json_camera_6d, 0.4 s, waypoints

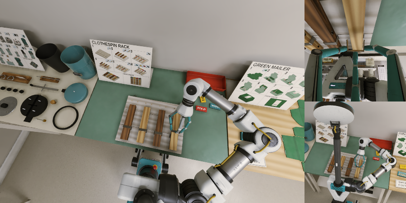R 143 183 681, -18 85 50, 74 45 -50, 34, tips 0 -33 199, 30 17 200, 3 -1 196. Base. Camera 1634, 0 -36 -93
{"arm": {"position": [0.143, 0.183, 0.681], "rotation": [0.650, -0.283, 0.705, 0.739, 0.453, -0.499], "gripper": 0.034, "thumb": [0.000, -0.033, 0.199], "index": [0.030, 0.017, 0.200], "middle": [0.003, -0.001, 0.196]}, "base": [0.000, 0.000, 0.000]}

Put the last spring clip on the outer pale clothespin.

{"arm": {"position": [0.143, 0.217, 0.683], "rotation": [0.589, -0.257, 0.766, 0.785, 0.406, -0.467], "gripper": 0.019, "thumb": [0.000, -0.021, 0.197], "index": [0.017, 0.003, 0.196], "middle": [0.007, -0.003, 0.195]}, "base": [0.000, 0.000, 0.000]}
